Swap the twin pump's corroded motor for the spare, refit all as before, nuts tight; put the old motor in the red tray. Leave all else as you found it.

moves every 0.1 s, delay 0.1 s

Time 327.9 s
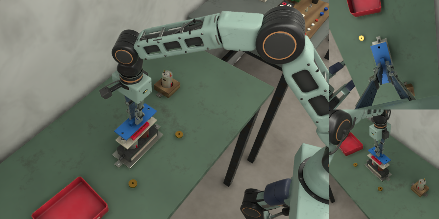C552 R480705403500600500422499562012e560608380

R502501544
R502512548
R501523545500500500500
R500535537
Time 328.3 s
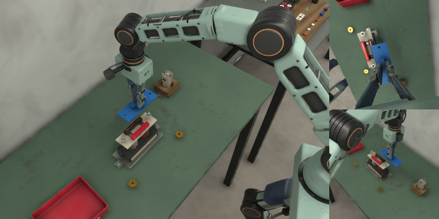C552 R480708421500600499422501563012e559613388

R501543528
R501548517
R500548510
R500542505
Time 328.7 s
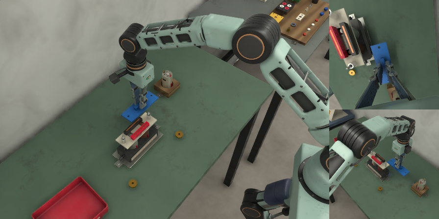C552 R480727432500600499422501563012e554624396

R500533502
R500520500
R500512499
R500504499
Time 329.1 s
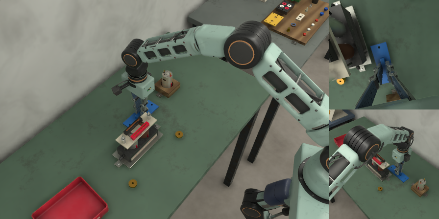C552 R480739433500600500422500563012e551631399

R501504499
hold
hold
R500504499500500499512
hold
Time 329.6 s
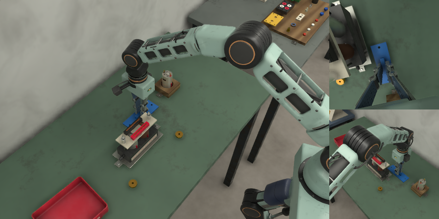C552 R480739433500600500422500563012e551631399

hold
hold
R500499500
R500491500
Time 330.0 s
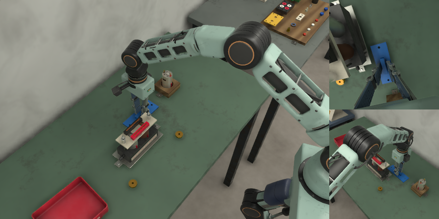C552 R480740433500600500422500563023e551631399

R500477499
R501461498
R502452495
R504449491
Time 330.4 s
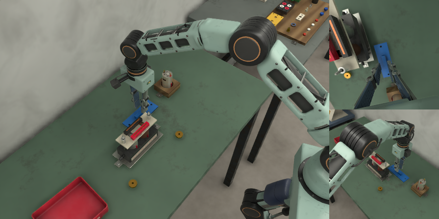C552 R481727432500600500422500563024e553627397

R507453483499500500505
R510457473
R513469466
R515484461
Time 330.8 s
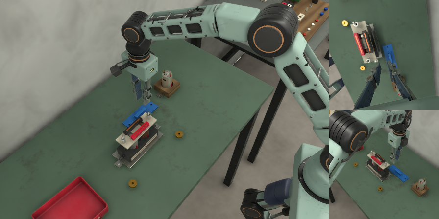C552 R484708423499600500422500563024e560614391

R513498468
R508506482
R503508493
R500505498
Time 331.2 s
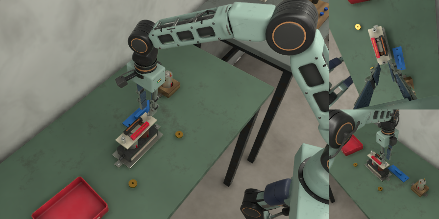C552 R489707412500600500422500562029e566606384

hold
R500501500500500500500
hold
hold
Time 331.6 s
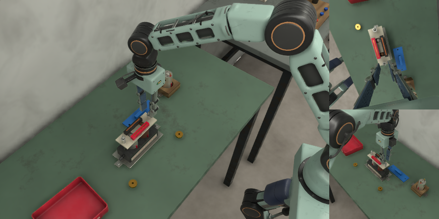C552 R489708412500600500422500563029e566606384

hold
R501507502
R502515503
R501519502
R500517501
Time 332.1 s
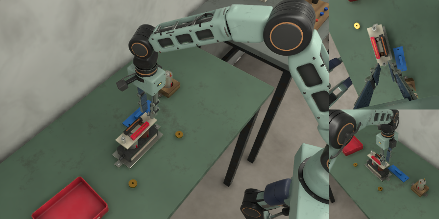C552 R489711412500600500422500563029e565607385

R500510500
hold
hold
R500500500500500500479
R500500500
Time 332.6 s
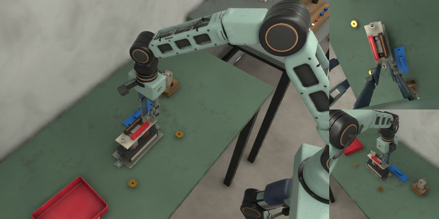C552 R489716412500600500422500563029e564608386

hold
hold
hold
hold
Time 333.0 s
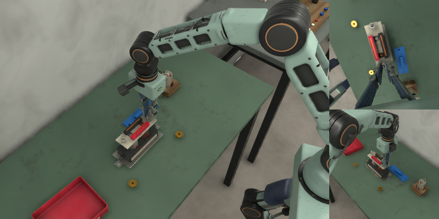C552 R489716412500600500422500563014e564608386

hold
hold
R500491500
R500481500
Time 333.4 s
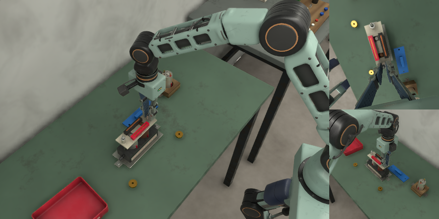C552 R489716412500600500422500563013e564608386

R502474502
R505475506
R514488518
R523505528
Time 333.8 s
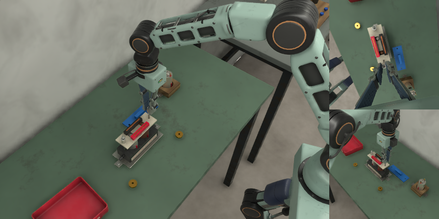C552 R490706414500600500422500563013e567605384

R526525532
R524539528
R517550520
R510554512
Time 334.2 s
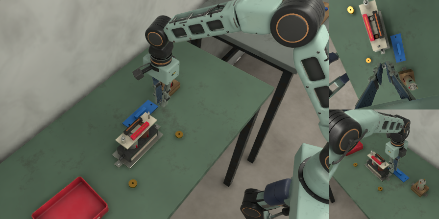C552 R500715426500600499422500563013e570606390

R505550505
R502541502
R501528500
R500516500
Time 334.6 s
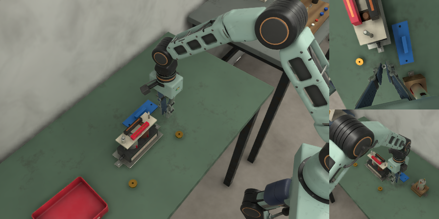C552 R503737430500600499422501563013e565614397

hold
R500502500
hold
hold
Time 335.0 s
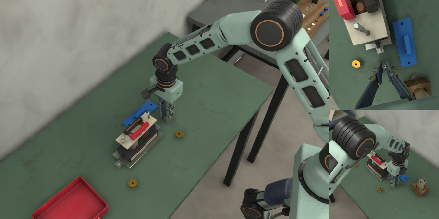C552 R503740430500600500422500563013e564616397

R500502500500500500512
hold
hold
hold
R500495500
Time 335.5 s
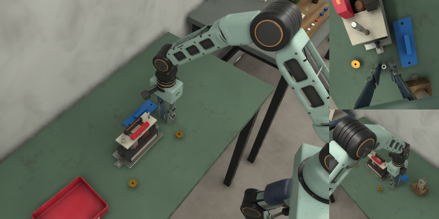C552 R503741430500600500422500563026e564616398

R500487500
R499474499
R497460497
R493452492
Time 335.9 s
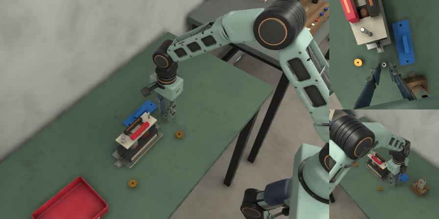C552 R503735430500600500422500563026e566613396

R489450486
R483455479500500499503
R476461471
R471471465
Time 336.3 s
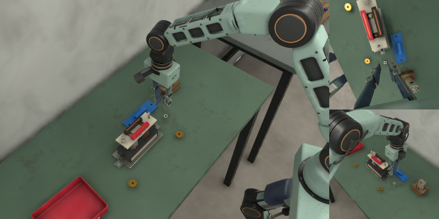C552 R498714424500600500422500563026e570606389

R467480461
R466488459
R466495458
R466500459
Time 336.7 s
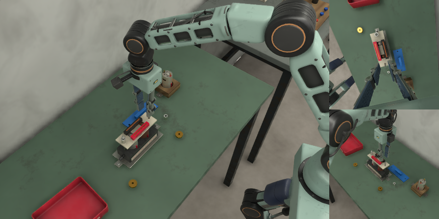C552 R485704407500600500422500563029e564606382

R467504460
R475508470
R486511483
R495509494
